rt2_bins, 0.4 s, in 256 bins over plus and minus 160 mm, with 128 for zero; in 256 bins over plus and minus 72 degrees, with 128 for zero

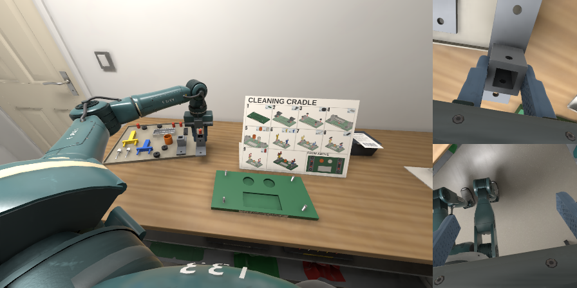R 329 -319 322, 0 0 -100, 0 -100 0, 110. L 497 394 97, 1 1 -100, 61 -79 0, 35. Base. Head 34 37. Camera 102 48 459, 66 44 -60, 55 -83 0

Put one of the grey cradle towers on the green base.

0 128 128 128 128 128 128 0 89 57 136 128 129 119 255 128 128 128 128 128
